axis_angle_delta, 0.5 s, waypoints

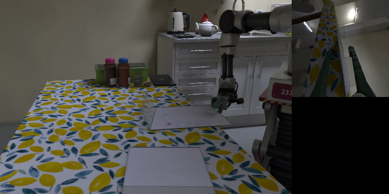R 103 -290 2, 99 13 -1, 1 0 100, 57. Camera 1047 22 395, -78 -53 -32, -56 83 0

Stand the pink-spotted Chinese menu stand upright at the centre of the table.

position: 0.1 0.0 0.0; rotation: -0.14 0.92 -0.36 0.1
